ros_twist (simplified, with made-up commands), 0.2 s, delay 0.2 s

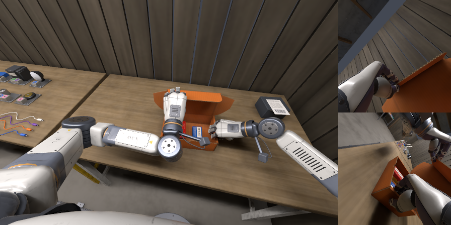R 485 -140 60, 30 21 -93, -5 98 21, 5, tips 15 34 124, 21 54 125, 4 55 125, -12 57 121, -28 53 110. L 530 37 243, 92 5 -40, -40 -2 -92, 0, tips 15 -38 124, 21 -51 126, 4 -51 124, -12 -51 122, -27 -49 109. Base. Camera 126 14 591, 66 11 -74, 17 -99 0

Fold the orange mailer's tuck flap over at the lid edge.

right_twist: {linear: {x: 0.000, y: 0.000, z: 0.000}, angular: {x: 0.00, y: 0.00, z: 0.00}}
right_gripper: {position: 0.000}
right_thumb: {thumb_x: 0.000, thumb_y: 0.000, thumb_z: 0.000}
right_index: {index_x: 0.000, index_y: 0.000, index_z: 0.000}
right_middle: {middle_x: 0.000, middle_y: 0.000, middle_z: 0.000}
right_ring: {ring_x: 0.000, ring_y: 0.000, ring_z: 0.000}
right_little: {little_x: 0.000, little_y: 0.000, little_z: 0.000}
left_twist: {linear: {x: 0.019, y: -0.002, z: -0.067}, angular: {x: 0.03, y: -0.68, z: 0.00}}
left_gripper: {position: 0.000}
left_thumb: {thumb_x: 0.000, thumb_y: 0.000, thumb_z: 0.000}
left_index: {index_x: 0.000, index_y: 0.000, index_z: 0.000}
left_middle: {middle_x: 0.000, middle_y: 0.000, middle_z: 0.000}
left_ring: {ring_x: 0.000, ring_y: 0.000, ring_z: 0.000}
left_little: {little_x: 0.000, little_y: 0.000, little_z: 0.000}
cmd_vel: {linear: {x: 0.000, y: 0.000}, angular: {z: 0.00}}
